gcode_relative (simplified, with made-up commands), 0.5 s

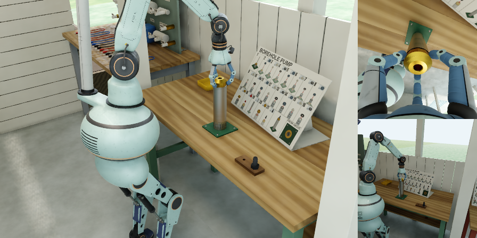R 276 -252 237, 0 0 -100, -44 -90 0, 54, tips 0 -34 147, 31 18 146, -30 18 147. Base. Camera -880 -1169 880, 61 62 -49, 69 -72 -6

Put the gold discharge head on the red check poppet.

G91 G1 X-0.7 Y-0.3 Z-0.1 A0.1 B0.0 C-55.7 S39.3
